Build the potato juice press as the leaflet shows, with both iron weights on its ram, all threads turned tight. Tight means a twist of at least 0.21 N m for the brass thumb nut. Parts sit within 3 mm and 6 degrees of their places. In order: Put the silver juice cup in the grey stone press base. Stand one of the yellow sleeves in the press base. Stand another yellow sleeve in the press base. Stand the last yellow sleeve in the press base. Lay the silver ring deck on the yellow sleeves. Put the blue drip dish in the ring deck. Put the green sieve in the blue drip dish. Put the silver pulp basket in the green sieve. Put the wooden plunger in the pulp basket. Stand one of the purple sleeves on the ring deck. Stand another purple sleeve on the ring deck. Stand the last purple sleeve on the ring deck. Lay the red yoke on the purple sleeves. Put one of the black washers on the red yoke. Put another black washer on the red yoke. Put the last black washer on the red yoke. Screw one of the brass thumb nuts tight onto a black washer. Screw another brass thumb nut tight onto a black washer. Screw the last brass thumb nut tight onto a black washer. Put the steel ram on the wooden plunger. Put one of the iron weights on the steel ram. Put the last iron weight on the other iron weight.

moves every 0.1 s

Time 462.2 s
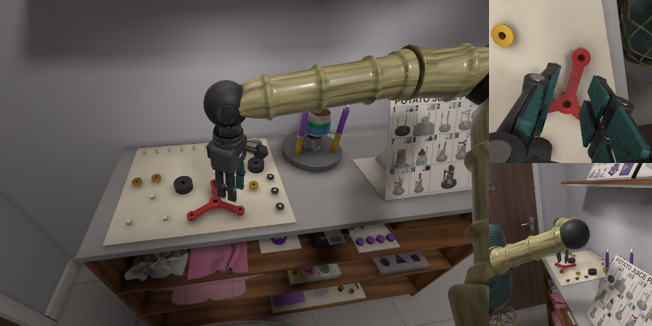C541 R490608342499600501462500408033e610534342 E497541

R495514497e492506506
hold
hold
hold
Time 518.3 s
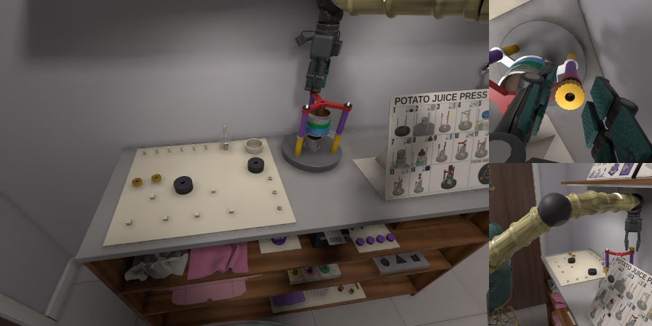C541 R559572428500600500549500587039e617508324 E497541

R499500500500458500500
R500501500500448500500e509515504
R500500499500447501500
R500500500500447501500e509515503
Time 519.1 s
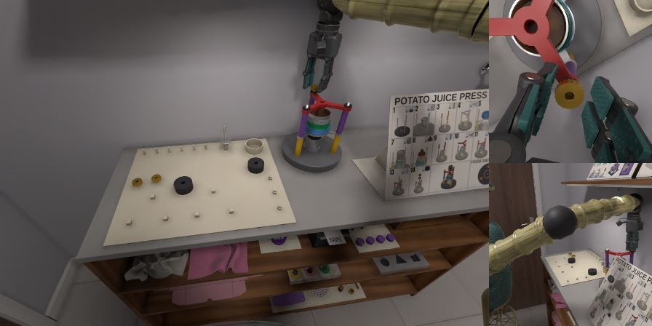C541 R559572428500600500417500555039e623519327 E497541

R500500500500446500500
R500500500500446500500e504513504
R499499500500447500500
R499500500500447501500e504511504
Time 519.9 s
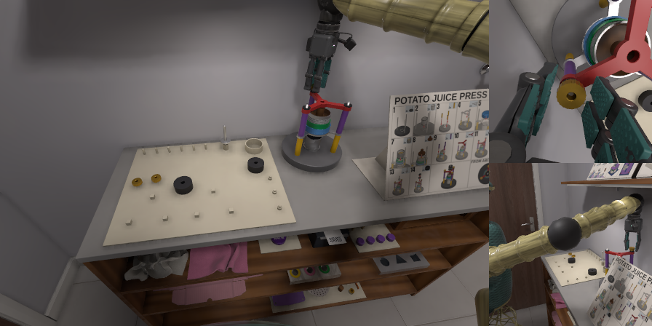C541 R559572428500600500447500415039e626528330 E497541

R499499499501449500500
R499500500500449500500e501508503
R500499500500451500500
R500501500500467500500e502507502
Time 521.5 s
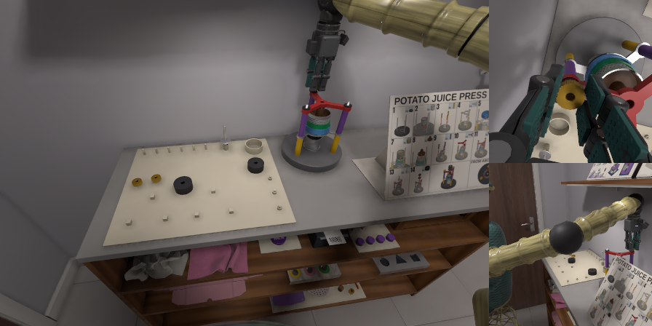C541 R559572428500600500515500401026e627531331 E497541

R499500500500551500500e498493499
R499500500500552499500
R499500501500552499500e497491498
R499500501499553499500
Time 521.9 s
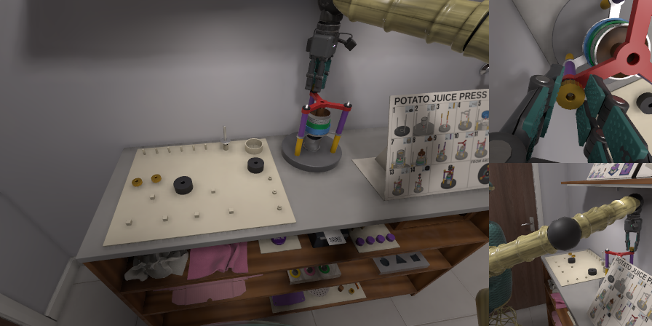C541 R559572428500600500442500419026e626528329 E497541

R499500501500553500500e497491498
R499500501500554500500
R499500501500554500500e497491497
R499500501500553499500
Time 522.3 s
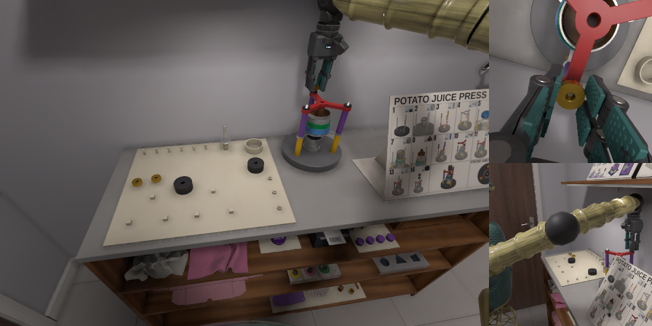C541 R559572428499600500400500495026e625523328 E497541

R499500501500553499500e495489497
R499500501500553499500
R499500501500554499500e495489497
R500500501500554499500
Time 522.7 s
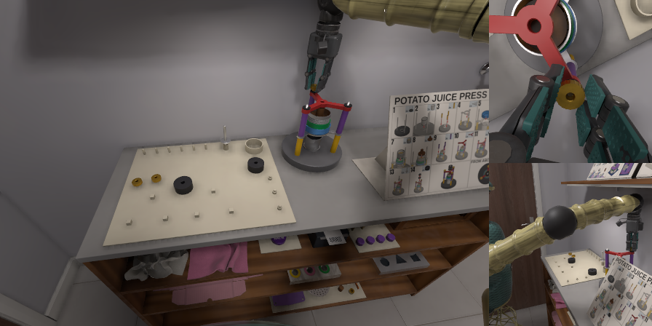C541 R559572428500600500427500568026e623518327 E497541

R500500501500553499500e493488497
R500500501499553499500
R500500501499553499500e492487497
R499500501500551499500
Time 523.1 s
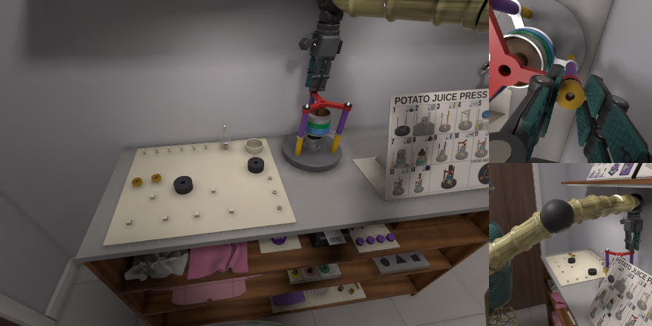C541 R559572428500600500498500600026e620513325 E497541

R499500500500548499500e492488497
R499500500500536499500
R500500500500520500513
R500500500500509500500
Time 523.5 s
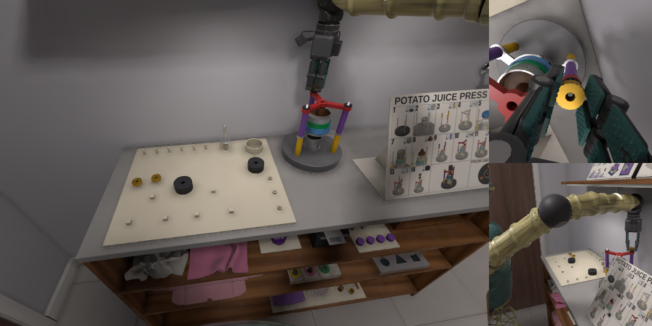C541 R559572428500600500549500587027e618509324 E497541

hold
R499499500
hold
R499499500500486500500e502505502
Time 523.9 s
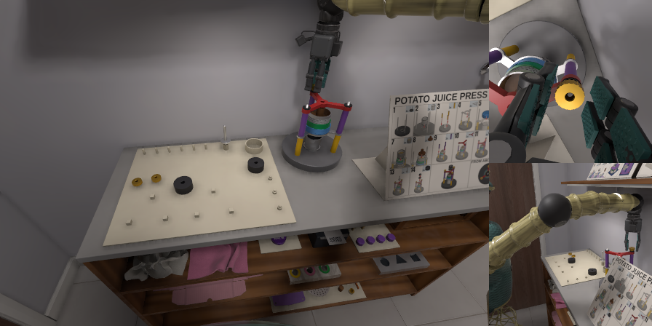C541 R559572428500600500551500586039e618508324 E497541

R499500500500465500500
R500501500500451500500e508514505
R500500499500447500500
R500500500500447500500e509515504
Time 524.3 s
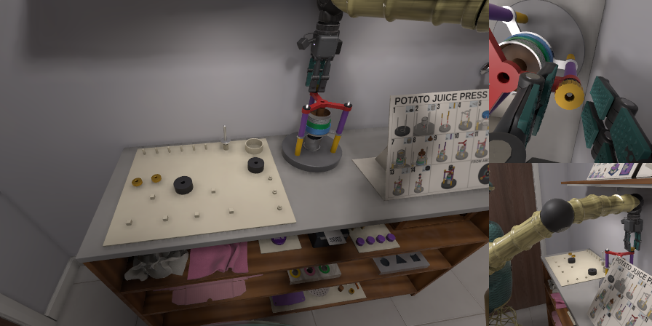C541 R559573428500600500489500599039e620513325 E497541

R499499500500447500500
R500500500500447501500e507514504
R500500500500447501500
R500500499500447500500e505513504
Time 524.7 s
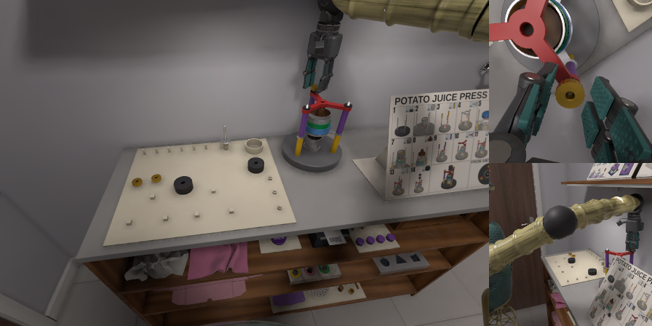C541 R559573428500600500421500562039e623519327 E497541

R499499500501447500500
R499500500500446500500e505513503
R500499499500447500500
R500501499500447500500e504511503
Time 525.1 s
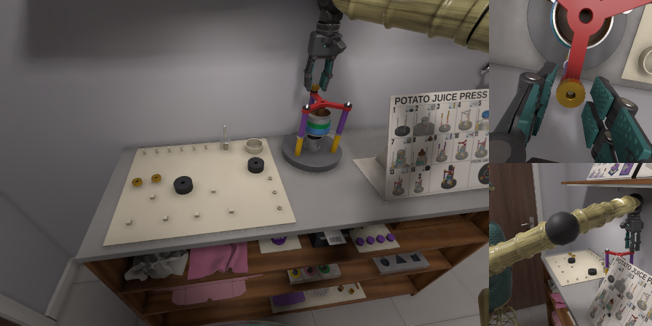C541 R559572428500600500401500486039e625524328 E497541

R499500500500447500500
R499500500500447501500e503511504
R499500500500447501500
R500500500500447500500e502510503
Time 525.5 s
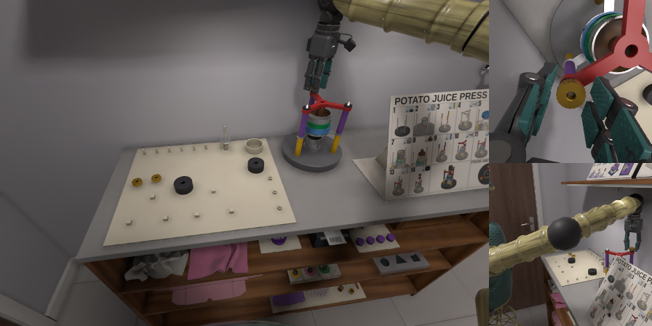C541 R559573428499600500433499426039e627528330 E497541

R499499499501449500500
R499500499500449500500e502509503
R500499500500449500500
R500500500500460500500e501507502
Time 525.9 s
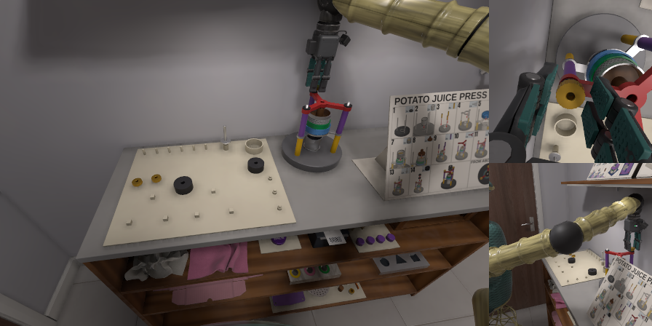C541 R559573428500600500514500401039e627532331 E497541

R499500500500479500500
hold
hold
hold
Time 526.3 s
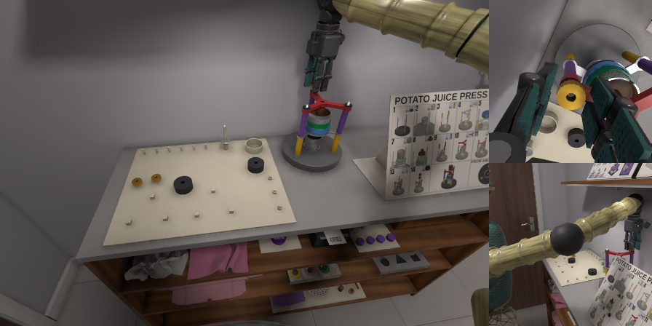C541 R559572428500600500532500405039e627533331 E497541

R499499499500500500478
hold
hold
R500500500
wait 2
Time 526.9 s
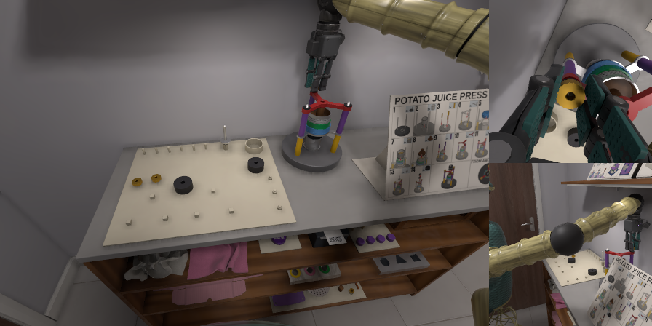C541 R559572428500600499532499405026e627533331 E497541

R500500500500510500500
R500500500500530500500e500496498
R500500500500545500500
R500500500500550500500e500493497
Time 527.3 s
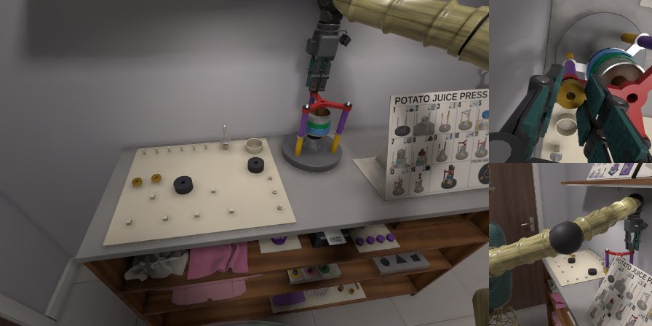C541 R559572428499600500494500400026e627531331 E497541

R499500500500551499500
R499500500500552499500e498492498
R499500500500553499500
R500500500500553499500e497491498
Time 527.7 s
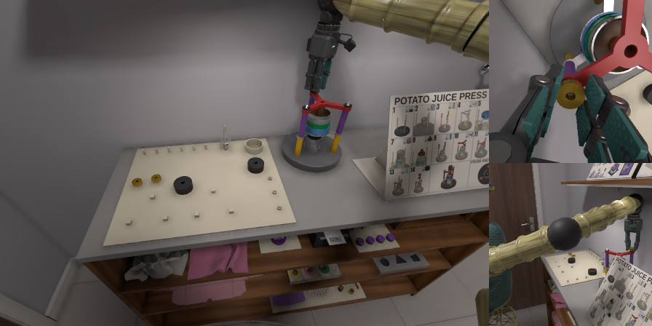C541 R559573428499600500426500433026e626527329 E497541

R500500500499553499500
R499500500499553499500e495490498
R499500500500554499500
R499500500500554499500e496490497
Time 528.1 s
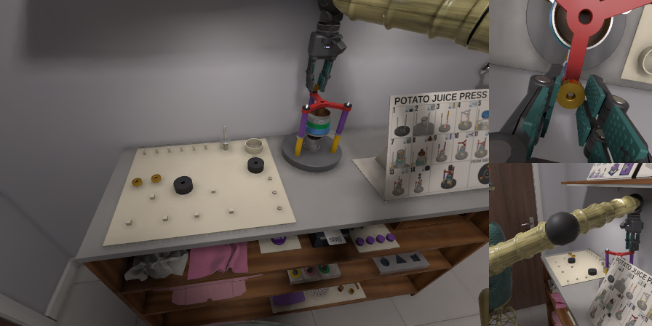C541 R559572428499600500400499507026e625523328 E497541

R499500500500553499500
R499500500499553499500e494489498
R499500500499553499500
R499500500499553499500e493488498
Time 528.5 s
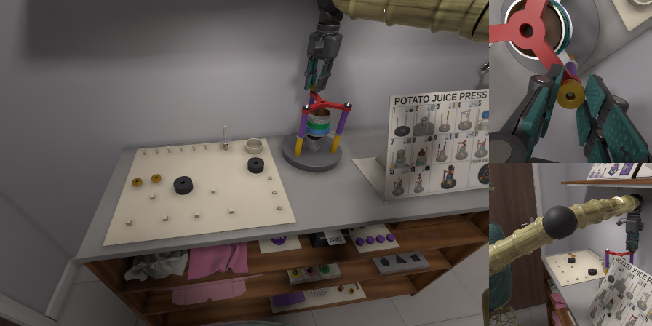C541 R559573428500600500435499576026e623518326 E497541

R499500500499553499500
R499500500499553499500e492488497
R499500500500553499500
R499500500500549500500e493489497
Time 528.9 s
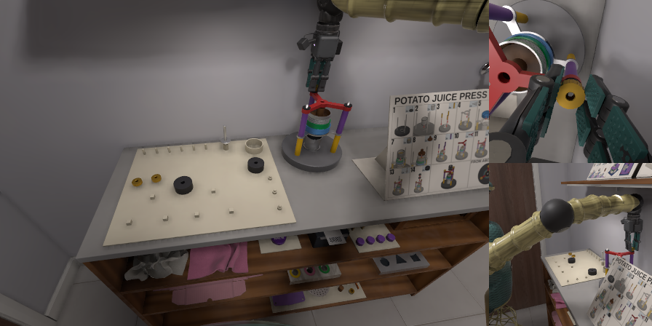C541 R559572428500600500509500600026e620512325 E497541

R499500500500542500500
R499500500500527500500
R499500500500513500513e498498500
hold
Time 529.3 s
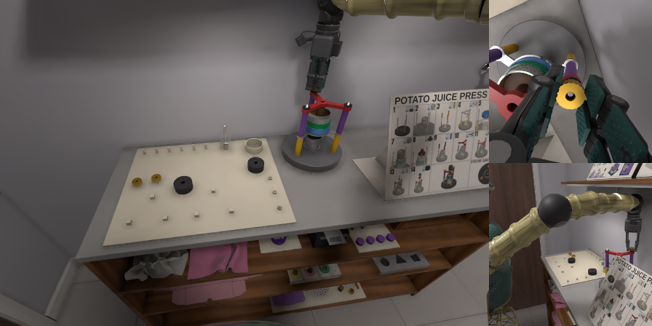C541 R559572428500600500550500586027e618509324 E497541

hold
R500499500500500500500
R500499500500494500500
R499499500500473500500e504507503
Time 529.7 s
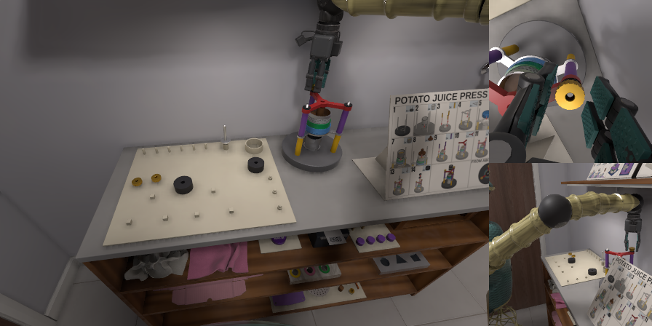C541 R559572428500600500548500588039e618509324 E497541

R499500500500455500500
R500500500500448500500e508514505
R500500500500447500500
R500500499500446500500e508515504
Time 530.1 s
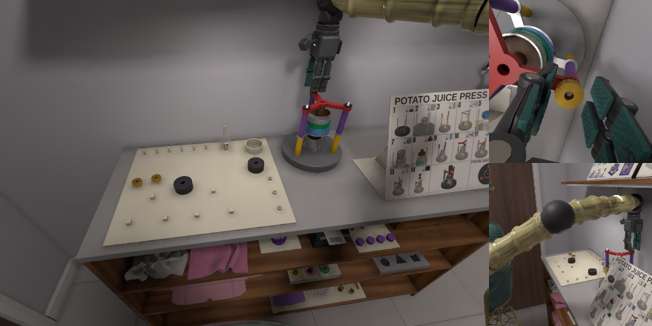C541 R559573428500600500477500597039e621515326 E497541

R499500499500447500500
R500500500500447501500e506513504
R500500500500447501500
R500500500500447500500e505513504
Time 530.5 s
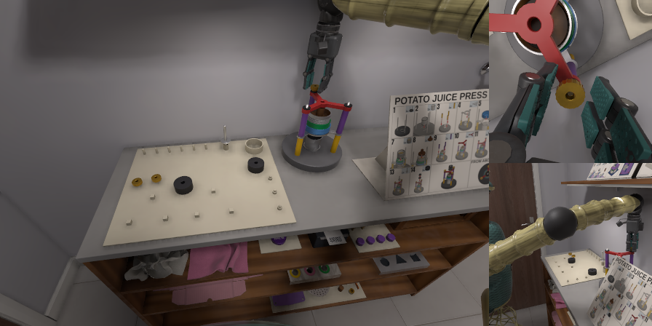C541 R559573428500600500414500551039e624520327 E497541

R499499500500447500500
R499500500500447500500e504512504
R499500499500447501500
R500500499500447501500e504511503
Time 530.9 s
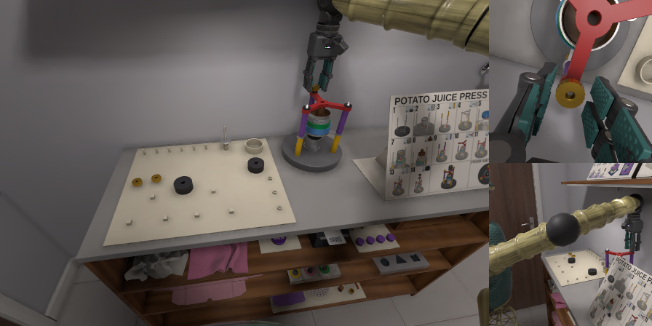C541 R559573428500600500403500475039e625525329 E497541

R500499500501446500500
R499500500501447500500e502510504
R498499499500447500500
R500500500500448500500e502510503
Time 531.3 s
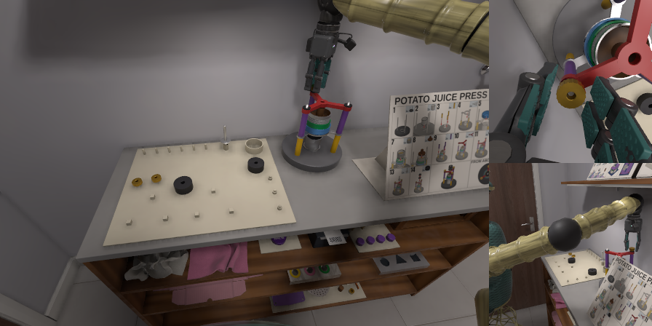C541 R559572428500600500451500413039e626529330 E497541

R500500500500449500500
R500500500500450500500e502509503
R499499499500453500500
R499500499500470501500
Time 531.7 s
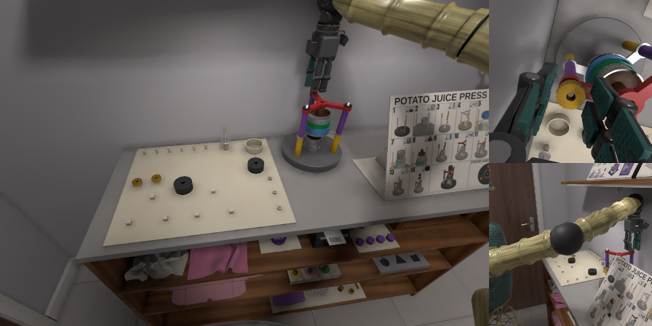C541 R559573428500600500523500403039e627533331 E497541

hold
R500500500500499500500
hold
R499499500500500500478
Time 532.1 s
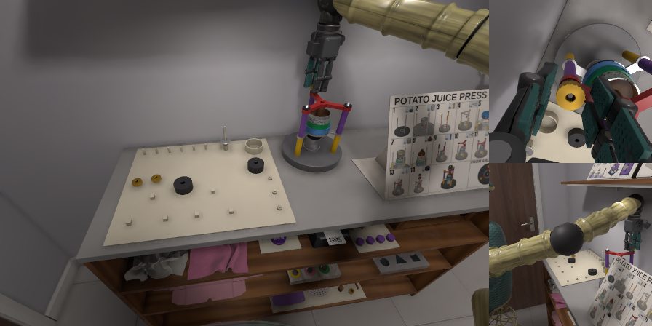C541 R559573428500600500532500405039e627533331 E497541

hold
hold
hold
R499500500500504500500
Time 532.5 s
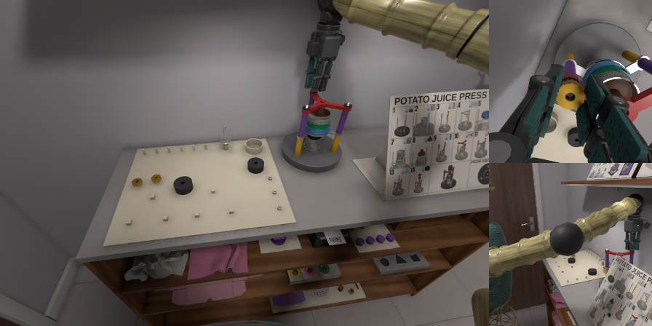C541 R559573428500600499532500405026e627533331 E497541

R499500500500521500500e500499499
R499500500500540499500
R499500500500549499500e499494498
R499500500500551499500
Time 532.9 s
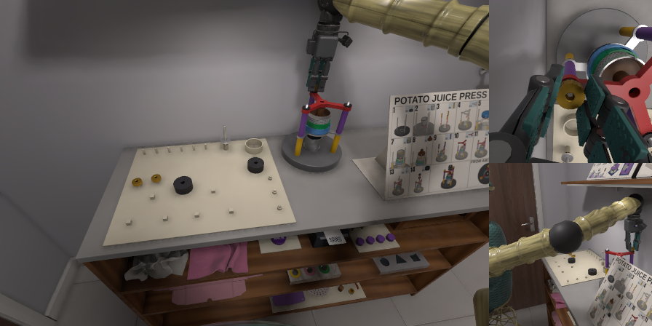C541 R559573428500600500483500402026e627531331 E497541

R499500501500552499500e498493498
R499500501500553499500
R499500501500553500500e497491497
R499500501500553500500
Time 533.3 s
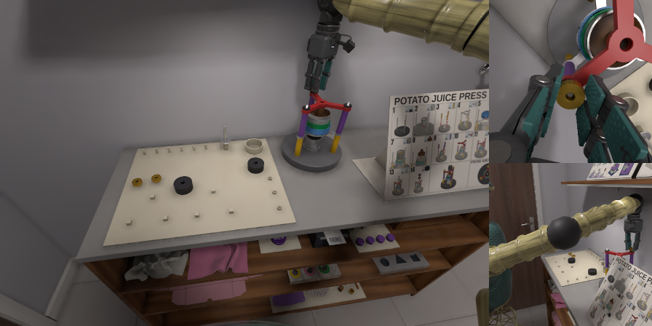C541 R559573428500600500418500443026e626527329 E497541

R499500501500553499500e497491497
R499500501500553499500
R499500501500553499500e496490497
R500500501500553499500
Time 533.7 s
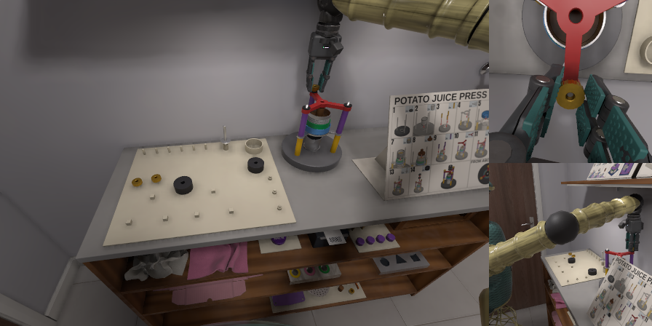C541 R559573428500600500402500518026e625523328 E497541

R500500501500553499500e495489497
R500500501500554499500
R500500501500554499500e494488497
R499500501499553499500
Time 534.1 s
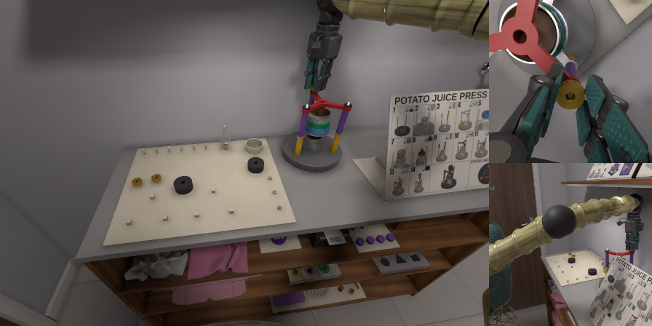C541 R559573428500600501445499583026e623518326 E497541

R499500501499553499500e493488497
R499500501500553499500
R500500500500551499500e493488496
R500500500500546499500
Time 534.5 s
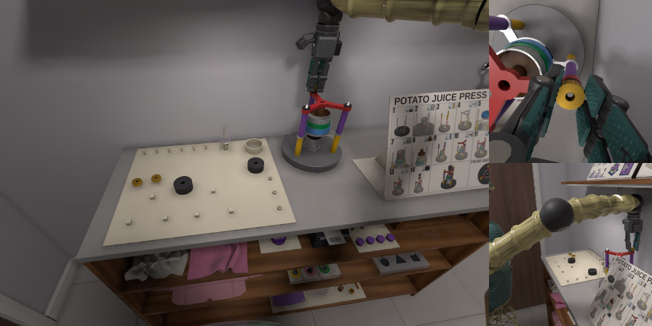C541 R559573428500600500520500598026e620512325 E497541

R500500500500533500500
R499500500500518500513e498496499
R499500500500507500500
R500500500500502500500
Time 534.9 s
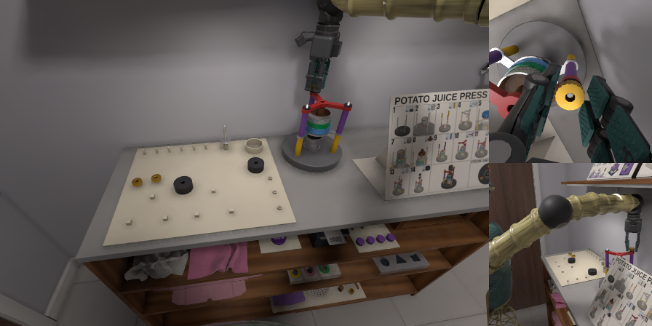C541 R559573428500600500551500586038e618510324 E497541

hold
R499499500500498500500
R499499500500482500500
R499500500500461500500e506510503
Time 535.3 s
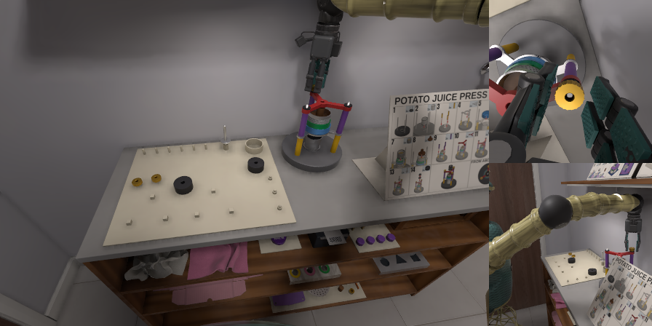C541 R559573428500600500542500591039e619510324 E497541

R500500499500449500500
R501500500500447500500e508515504
R499499500500447500500
R499500500500447500500e507514504
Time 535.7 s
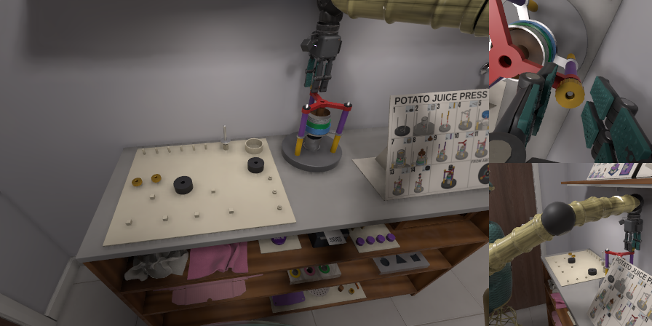C541 R559573428500600500466500594039e621516326 E497541

R499500500500447501500
R500501499500447501500e506513503
R500499500501447500500
R499499500501447500500e505512504
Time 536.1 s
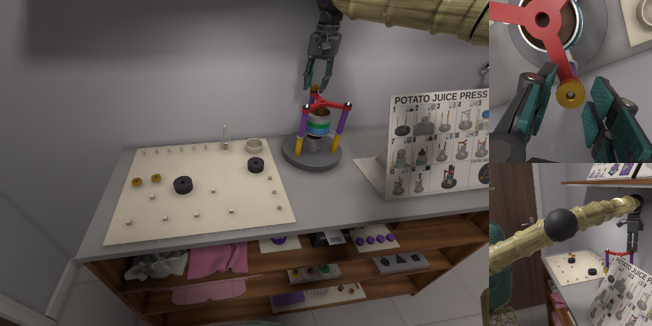C541 R559573428500600501409500541039e624521327 E497541

R499499499500447500500
R500501499500446500500e504512504
R500500500500447500500
R500500500500447500500e503511503
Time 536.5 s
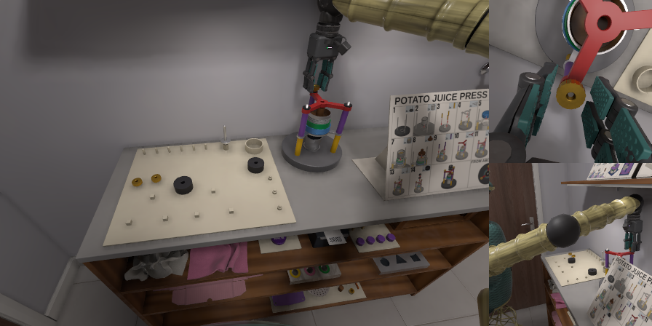C541 R559573428500600500407500463039e626526329 E497541

R499499500500447500500
R499500500500447501500e503511503
R499499500500448501500
R499501499500449500500e502510503
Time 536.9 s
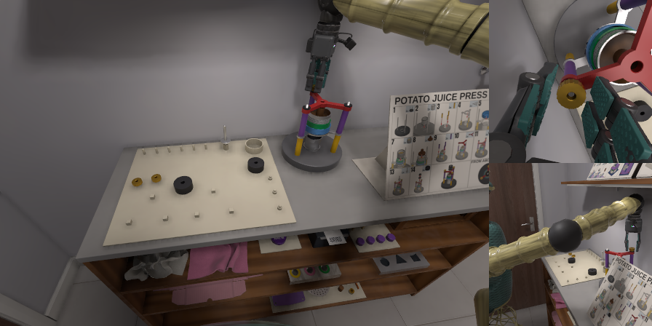C541 R559573428499600500461499408039e627530330 E497541

R499499499501449500500
R500500500500449500500e501508503
R500499500500463500500
R499500500500483500500
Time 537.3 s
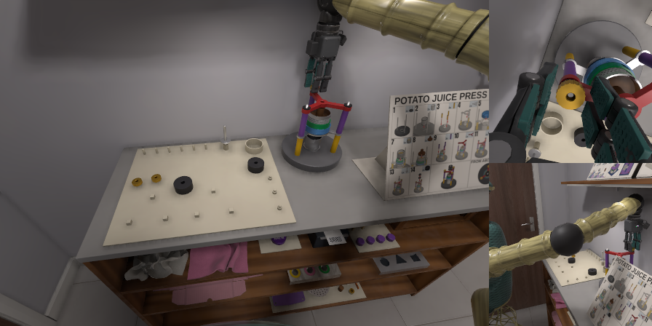C541 R559573428500600500528500404039e627533331 E497541

hold
hold
R500500500500500500478
hold
